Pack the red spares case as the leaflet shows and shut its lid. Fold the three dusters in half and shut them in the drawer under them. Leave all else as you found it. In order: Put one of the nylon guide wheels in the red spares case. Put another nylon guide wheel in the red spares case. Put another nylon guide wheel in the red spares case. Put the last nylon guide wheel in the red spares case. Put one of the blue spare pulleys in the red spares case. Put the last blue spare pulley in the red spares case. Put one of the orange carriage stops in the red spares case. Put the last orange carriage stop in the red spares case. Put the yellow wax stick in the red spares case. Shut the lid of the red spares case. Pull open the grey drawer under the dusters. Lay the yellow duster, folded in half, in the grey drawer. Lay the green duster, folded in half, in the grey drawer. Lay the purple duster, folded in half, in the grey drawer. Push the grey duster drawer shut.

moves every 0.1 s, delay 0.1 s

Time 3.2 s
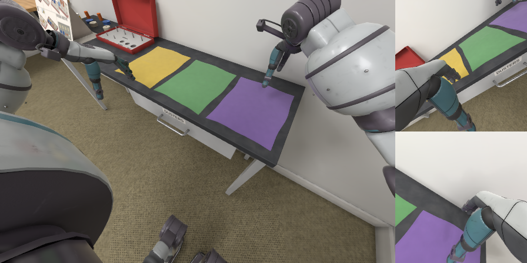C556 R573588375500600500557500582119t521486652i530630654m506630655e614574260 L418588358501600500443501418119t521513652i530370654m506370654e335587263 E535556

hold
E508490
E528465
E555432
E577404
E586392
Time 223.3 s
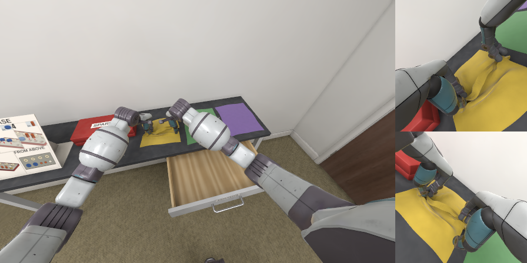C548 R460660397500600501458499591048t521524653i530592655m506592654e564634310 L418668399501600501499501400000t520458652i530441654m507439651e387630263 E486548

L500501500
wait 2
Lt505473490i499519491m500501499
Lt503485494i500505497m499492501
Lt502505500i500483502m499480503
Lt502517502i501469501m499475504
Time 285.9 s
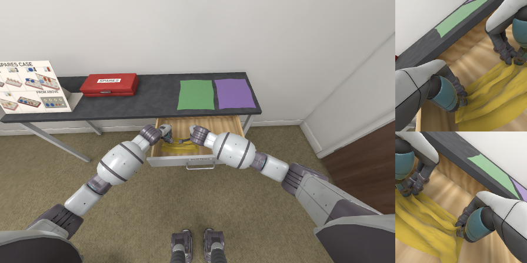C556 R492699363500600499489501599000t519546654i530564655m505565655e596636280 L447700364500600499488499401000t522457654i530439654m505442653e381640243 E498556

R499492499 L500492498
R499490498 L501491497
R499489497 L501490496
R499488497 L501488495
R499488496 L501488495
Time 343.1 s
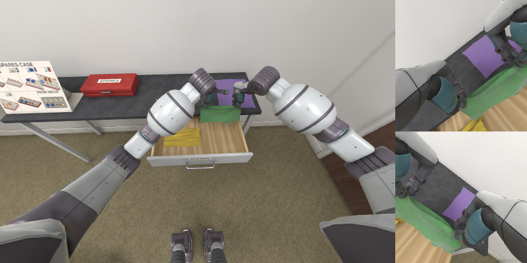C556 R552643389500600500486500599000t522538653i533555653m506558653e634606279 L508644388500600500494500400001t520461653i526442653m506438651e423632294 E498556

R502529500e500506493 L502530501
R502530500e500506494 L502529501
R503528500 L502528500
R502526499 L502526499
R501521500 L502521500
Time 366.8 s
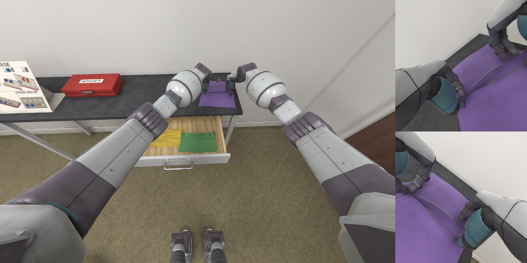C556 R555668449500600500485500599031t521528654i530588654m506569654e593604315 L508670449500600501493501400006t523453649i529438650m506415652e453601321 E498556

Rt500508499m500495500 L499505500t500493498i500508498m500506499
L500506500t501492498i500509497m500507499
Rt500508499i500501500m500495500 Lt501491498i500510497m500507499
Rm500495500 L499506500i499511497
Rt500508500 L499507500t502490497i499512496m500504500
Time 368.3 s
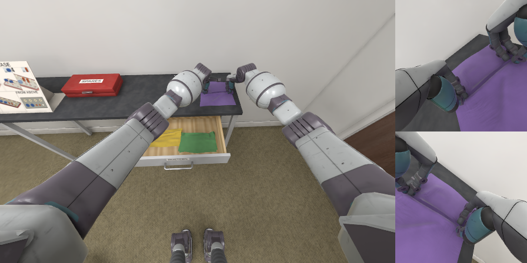C556 R555668449500600501485499599000t524551650i530574652m506559654e593605315 L509670448501600501493501400000t516449650i529443653m506431652e453601322 E498556

Rt500513495i500497499
Rt499513495i500496499 Lt507485495m500502499
Rt499514495 Li496508496
hold
hold
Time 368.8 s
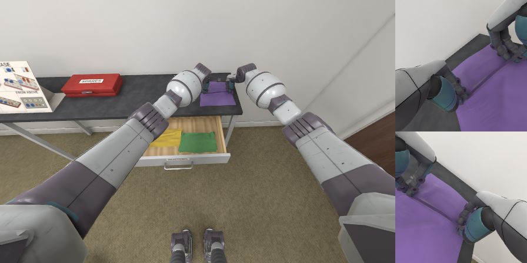C556 R555668449500600501485499599000t524552650i530573652m506559654e593605315 L509670448500600501493501400000t518448650i532446652m506432652e453601322 E498556

Li497509496
Ri500496499
Rt499509496i500498500m500497497 Lt506491497i498505497m501500500
Rt498498500i500502501m500508499 Lt505503501i499493501m500495501
R501504501t497486502i500506502m500512499 Lt505514503i501477504m500490502
Rt497483503i500506502m500518501 Lt505517504i500481502m499489502
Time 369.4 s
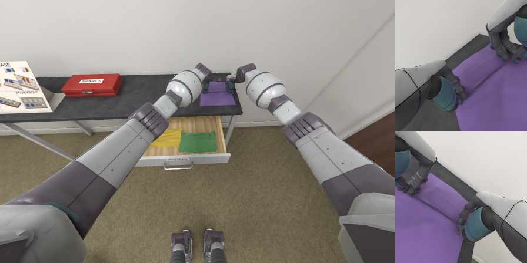C556 R555668449500600501485499599000t524550650i530575653m506566653e593605314 L509670448500600501493501400000t517449650i530441652m506428652e453601322 E498556

Rt497482503i500506502m500515502 Lt506519504i500480502m500490502
Rt498486502i500505502 Lt504516503i499480501m500493502
Rt498487502 L499506499t503517503i498481501m500495502
Ri500504501 Lt502516503i498485501
Rt499491502i500504501 Li499491500m500496501
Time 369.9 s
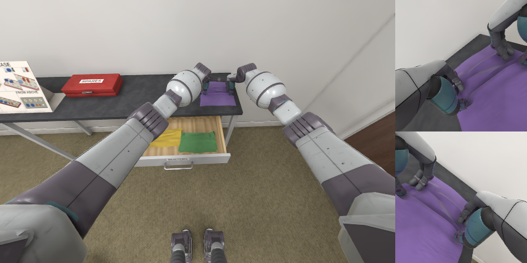C556 R555668450500600501485499599025t521535653i530580655m506580655e593604314 L508670449500600501493501400027t523463653i529412654m506419654e453601322 E498556

L500507500t499496500i501503500m500501500
Lt500486497i501512498m500505498
Rt499493501 Lt501477493i501518497m500508497
Lt502477493i500514497
R501504500t499494501 L499504502t501485495i500507499
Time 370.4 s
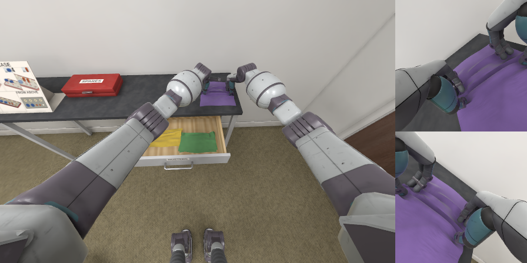C556 R555668450500600501485499599027t521534653i530582655m506581655e593604315 L508670448500600500493500400000t523446648i530426651m506425652e453601322 E498556

R501500500i499500500 L498499501t500499500i500501500m500501500
R501496499t499495501 L498494500t499504502i500498501m500499501e492496502
R501491500t500497501i500499500 L498490500t499506503i500497502m500499502e490493504
R500490500t501504500 L499490500t499507503i500496502e493493503
Rt501506499i501498499 L499497499t499516504i500495502m500495502
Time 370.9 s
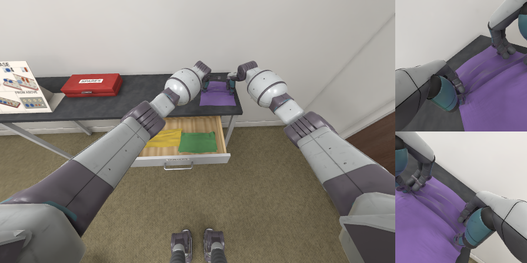C556 R555665449500600501485499599031t521530654i530581655m506581655e595603314 L508667448500600501493501400006t522450651i530423654m506424654e449599322 E498556

hold
Rt500503499
hold
Rt500501500
R500500500t500498500i500503500m500502500 L500500500t500501500
Rt500494500i500507500m500506500 Lt500504500i500496500m500496500
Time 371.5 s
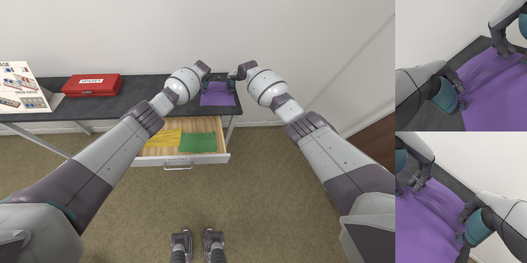C556 R555665449500600501485499599025t521535653i530580654m506581655e595603314 L508667448500600501493501400024t521464654i530420655m506420655e449599322 E498556

Rt500491500i500509501m500509500 Lt500508500i500492500m500492500
Rt500491500i500508501m500509500 Lt500510500i500490500m500490500
Ri500505500m500505500
hold
Lt500502500
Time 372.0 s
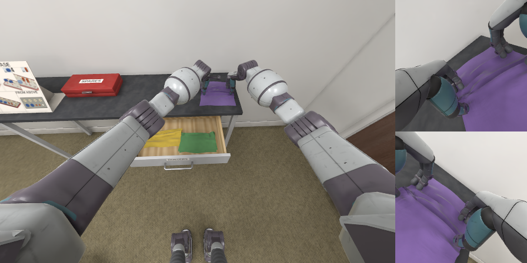C556 R555665449500600501485499599045t521525653i530590655m506591655e595603314 L508666448500600501493501400044t521474653i530410655m506410655e449599322 E498556

hold
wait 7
L500501499
hold
hold
hold
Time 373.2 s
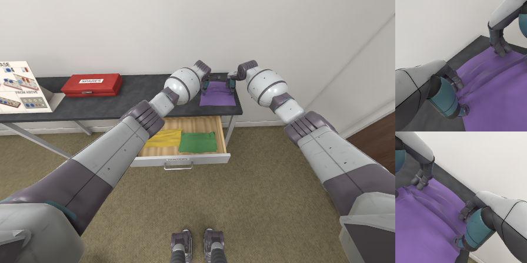C556 R555665449500600501485499599046t521525653i530591654m506591655e595603314 L508667448500600501493501400046t521475653i530409655m506409655e449599322 E498556

R500501499 L501501501
R499502498 L501502502
R499504497 L502502503
R499505496 L502502504
R500505497 L502503503
R500505499 L501505501e502496502
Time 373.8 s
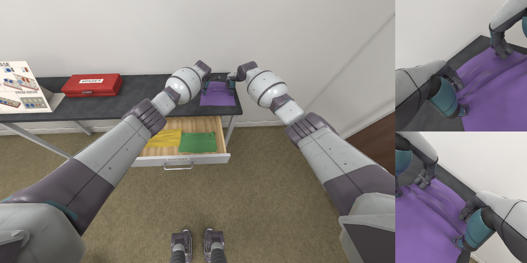C556 R555666448500600501485499599046t521525653i530591654m506591655e595605313 L508668450500600500493500400046t521475653i530409655m506409655e452597323 E498556

R500505500 L500505500e499496502
R499504500 L500503500e498496502
hold
hold
L500500500
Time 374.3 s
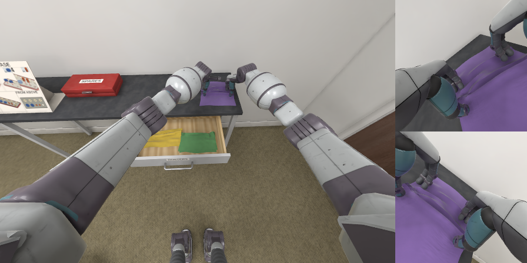C556 R555668448500600501485499599046t521525653i530591654m506591655e595605313 L509669450500600501493501400046t521475653i530409655m506409655e452596324 E498556

hold
L500501500
R500502500 L500502500
R500503500 L500503500
R500504500 L500505500
R500505500 L500506500
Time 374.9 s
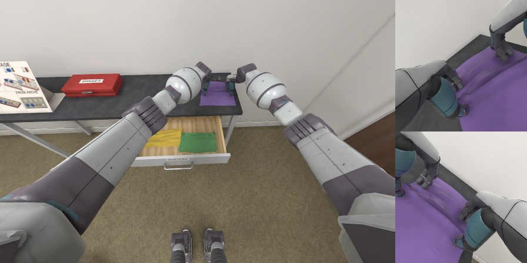C556 R555668448500600501485499599046t521525653i530591654m506591655e594605313 L509670450500600501493501400045t521475653i530409655m506409655e453596324 E498556

Lm500499500
hold
R501505501t501499500
Rt502499500
Lt501501500
hold
Rt501500501i500499500m500498500 Lt501499500i500502500m500502500
Rt501504501i500496500m500495500 L500505501t500495500i500505500m500505500
Rm500495500
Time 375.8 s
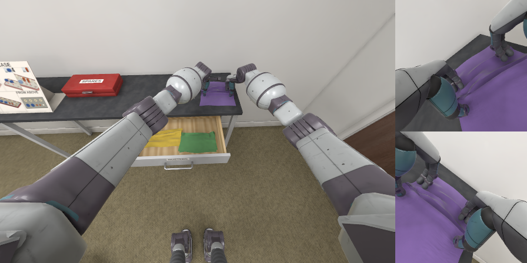C556 R555668448500600501485499599045t521525653i530591654m506590655e594605314 L509670450500600500493500400045t521475653i530409655m506409654e453596324 E498556

Rt501505500i500495500m500495500 Li500505500m500505500
Rt501506500i500496500m500495500 L499504501t501494500i500505500m500505500
Rt501506500i500496500m500495500 Li500505500m500505500
Rt501507500i500496500m500495500 L499505501t501494500i500506500m500505500
R501504501t500508499i500496500m500495500 Lt501493500i500506500m500505500
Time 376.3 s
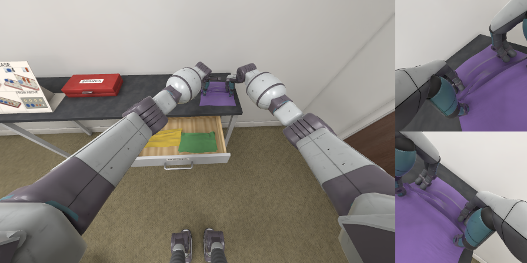C556 R555668448500600500485500599035t521527654i530584654m506582655e594605314 L509670450500600500493500400036t521473654i530417655m506416655e453596324 E498556

Rt500509499i500496500m500495500 Lt500492500i500506500m500505500
R500505502t500509499i500495500m500494500 Lt500492499i500506500m500505500
Ri500495500m500494500 Lt500490499i500506500m500505500
Rt501508499i500495500m500494499 Lt501490499i500506500m500505500
Rt501509499i500495500m500494499 Lt501490499i500506500m500506500
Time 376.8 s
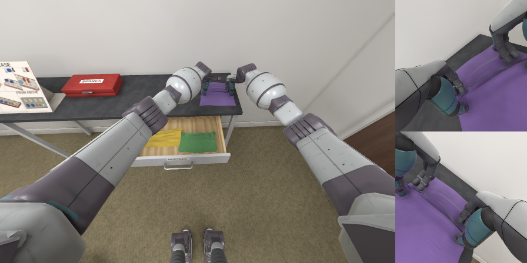C556 R555668448500600501485499599023t521532654i530576655m506573655e594605314 L509669450500600500493500400024t521470654i530426655m506423655e452596325 E498556

R501506502t501509499i500495500m500495500 Lt501490499i500507500m500506500
Ri500495500m500496500 Lt501490499i500507500m500506500
Rt500509499i500495500m500495500 L500506502t500490499i500508499m500506500
Rt500510499i500495500m500495500 Lt500492499i500508498m500506499
R500505502i500495500m500495500 Lt500491499m500506499
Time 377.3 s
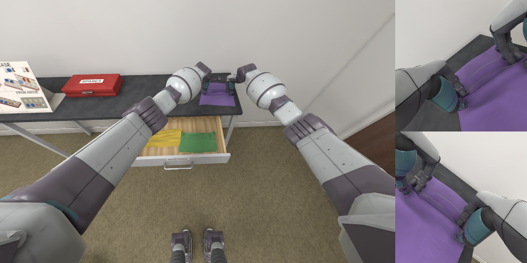C556 R555668448500600501485499599012t521535654i530569655m506566654e594605314 L509669450500600500493500400008t521462654i530434656m506432655e453596325 E498556

Rt500510499i500494500m500495500 Lt500491499m500506500
Rt501510499i500494500m500497500 Lt501490499
Rt501510499i500495499 Lt501493499i500501500m500501500
R501506502t501510499 Lt502483496i499508498m501503498
Rt501511499 Lt503475492i499514495m501507496
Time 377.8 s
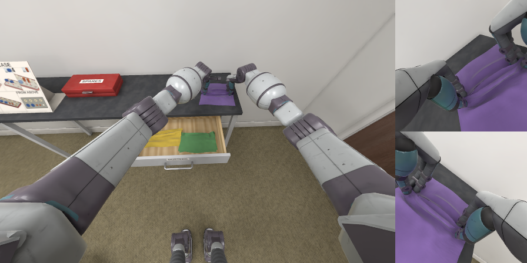C556 R555668448500600501485499599000t521541655i530561655m506561655e594605314 L509669450500600500493500400002t521460655i530437655m506437655e453596325 E498556

Rt501512499 L499506502t503469489i499517492m501509495
R501506502t501514498
Rt501515496i499496499m500498499
R501506502t502524492i499490496m500495497
Rt503532488i499483493m501492495
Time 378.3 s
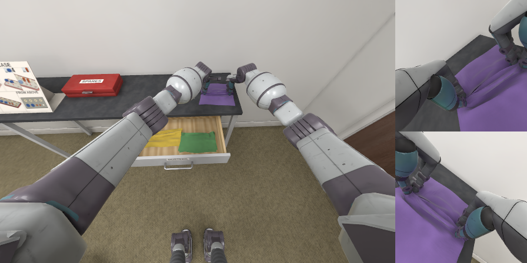C556 R555668448500600501485499599000t521544656i530563655m506561655e594605314 L509669450500600501493501400000t519459655i527440654m506440653e453596325 E498556

R500505502500500500500t503533488i499482493m501492496
R500505502m501492496
Ri493486494
hold
hold
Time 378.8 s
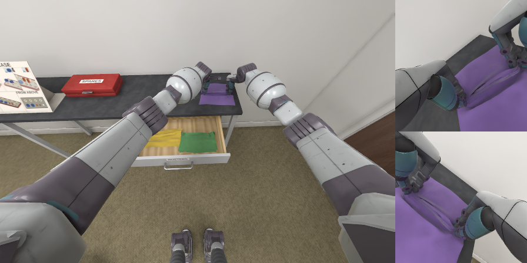C556 R554668448500600500485500599000t520546655i532560654m506559654e594605314 L509669450501600500493501400000t519459655i527440654m506440653e453596324 E498556

Ri499484493
hold
hold
hold
hold
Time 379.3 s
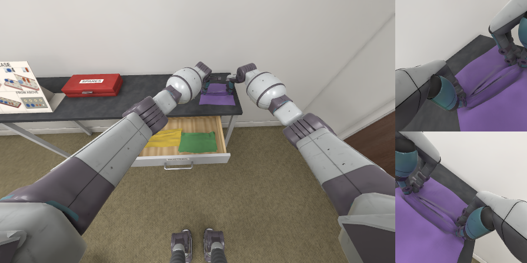C556 R555668448500600501485499599000t520546655i533561655m505560654e594605314 L509669450501600500493501400000t519459655i527440654m506440653e453596324 E498556

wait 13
R501502501 L498504501
R500500501 L498502501
R500496501 L499498501
R499493501 L499495500
R499491500 L501492499
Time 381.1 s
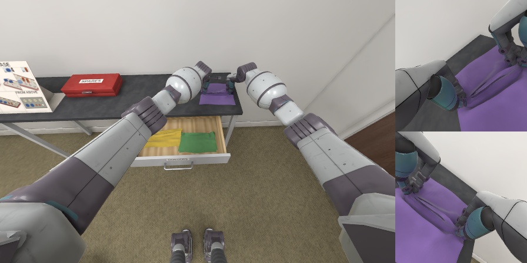C556 R555666448500600501485499599000t521546655i533561655m505560654e595605313 L509668449500600500493500400000t519458655i527440654m506440653e451596324 E498556

R498491499 L502491498
R499490499 L501489498
R498489499 L501488498
R499487499 L500487497
R499486499 L501486495
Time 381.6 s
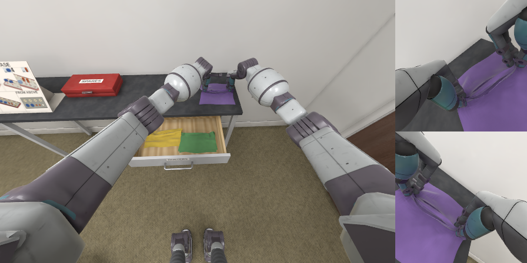C556 R554660447500600501485499599000t521546655i533561655m505560654e597603313 L510661448500600501493501400000t519458655i527440654m506440653e448596324 E498556

R500484498 L501484495
R500483498 L500484495
R501483498 L499484495
R500485498 L500486495
R500492498 L501492497
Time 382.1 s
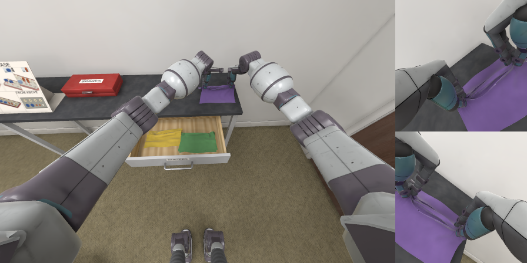C556 R554651446500600501485499599000t520546655i533561655m505560654e599601313 L510653446500600501493501400000t519458655i527440654m506440653e443596324 E498556

hold
L500501500
hold
hold
hold
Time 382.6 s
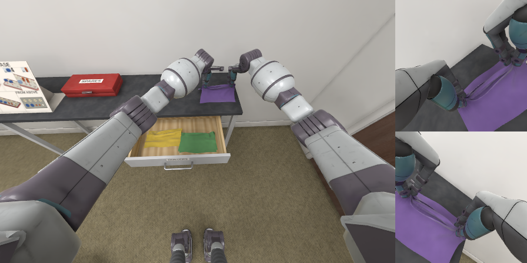C556 R554650446500600501485499599000t520546655i533561655m505560654e600601313 L510652446500600501493501400000t519458655i527440654m506440653e443596324 E498556

hold
hold
hold
hold
R500500500
hold
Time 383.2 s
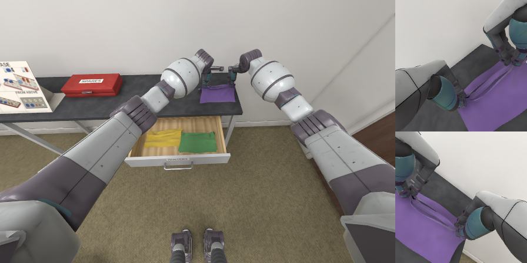C556 R554650446500600501485499599000t520546655i533561655m505560654e600601313 L510652446500600500493500400000t519458655i527440654m506440653e443596324 E498556

hold
R500498499 L500497499
R500493498 L500493498
R500487497 L499487497
R500482496 L500482495e490495502
R499477494 L500478492e488494503
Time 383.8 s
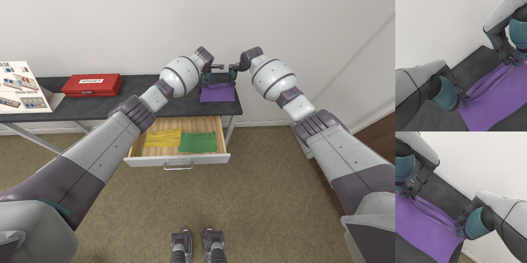C556 R554645445500600501485499599000t520546655i533561655m505560654e601600313 L510647444500600501493501400000t519458655i527440654m506440653e440595324 E498556

R499474491 L499475490
R497475486e514493496 L496475486
R495479481 L494478481
R493483477 L492483477
R490487474 L491486474
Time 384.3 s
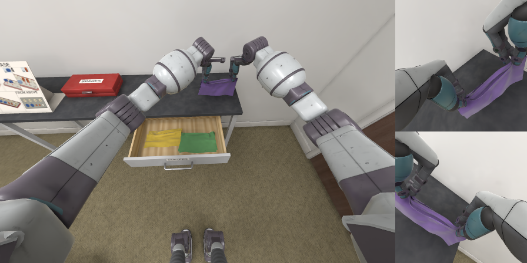C556 R552633437500600501485499599000t521546655i533561655m505560654e609598310 L508634436500600501493501400000t519458655i527440654m506440653e430595323 E498556

R489491473 L489491473
R486495473 L487495473
R486499473 L485499473e474508490
R485500473 L484501473e473507489
R484500472 L484501472499499500500
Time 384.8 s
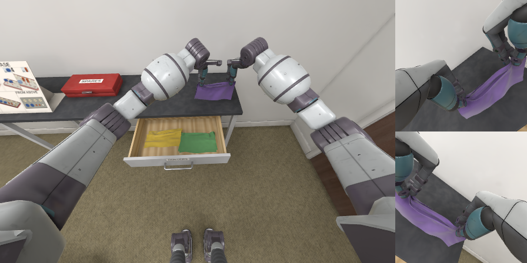C556 R545630422500600501485499599000t520546655i533561655m505560654e614601304 L501631421500600501493501400000t519458655i527440654m506440653e415600317 E498556

R484501472 L484501471
R485501472 L485500472
R485500472 L485501473
R485500473e506503493 L484502473
R485500473 L484501472
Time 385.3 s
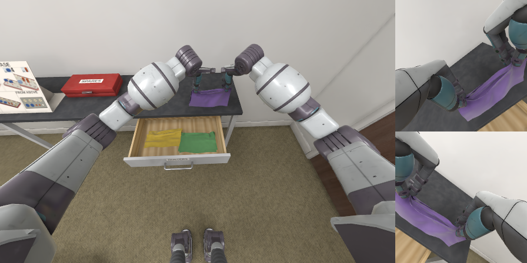C556 R536630407500600501486499599000t520546655i533561655m505560654e617605299 L492631406500600501494501400000t519458655i527440654m506440653e403605310 E498556

R485501473 L484501472e476503486
R485501472 L485501472
R486503472 L486504472
R488507473 L488507473
R490510473 L490510473
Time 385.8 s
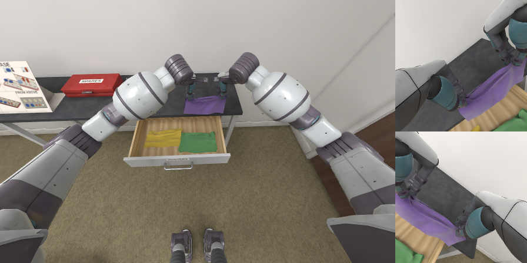C556 R529631392500600501485499599000t520546655i533561655m505560654e619608294 L485633391500600501494501400000t519458655i527440654m506440653e391608301 E498556

R491512473 L491512473
R491513472 L492514472
R492514472e505507488 L491514472e483505482
R492513472e505506488 L491513472
R492513473e504507488 L491513473
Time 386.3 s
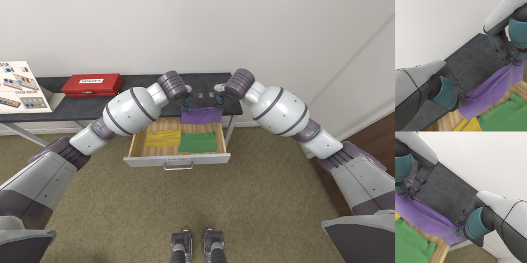C556 R524638377500600501485499599000t520546655i533561655m505560654e622613287 L480640376500600501494501400000t519458655i527440654m506440653e382612291 E498556

R491514473e503509488 L492514473
R491513472e502509488 L492514473
R492513472e502508488 L492514473
R493515473 L494515473
R496518475 L495517475
